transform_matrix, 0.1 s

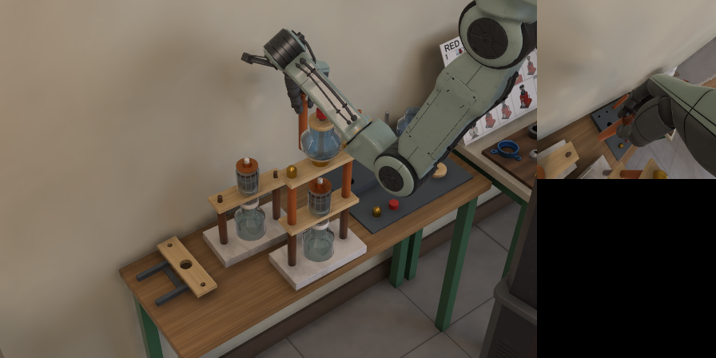R 590 -86 381, 0 -1 -100, 28 -96 1, 12, tips 20 40 148, 31 71 150, 7 71 150, -13 52 68. Base. Camera -410 994 1509, 53 -51 -68, -71 -71 -2
matrix: 0.961 0.277 0.004 0.590 0.277 -0.961 -0.005 -0.086 0.003 0.006 -1.000 0.381; gripper: 0.012; thumb: 0.020 0.040 0.148; index: 0.031 0.071 0.150; middle: 0.007 0.071 0.150; ring: -0.013 0.052 0.068
base: 0.000 0.000 0.000

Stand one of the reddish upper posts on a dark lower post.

matrix: 0.963 0.269 0.004 0.606 0.269 -0.963 0.003 -0.043 0.005 -0.002 -1.000 0.386; gripper: 0.000; thumb: 0.022 0.057 0.143; index: 0.029 0.061 0.147; middle: 0.008 0.064 0.146; ring: -0.013 0.051 0.068
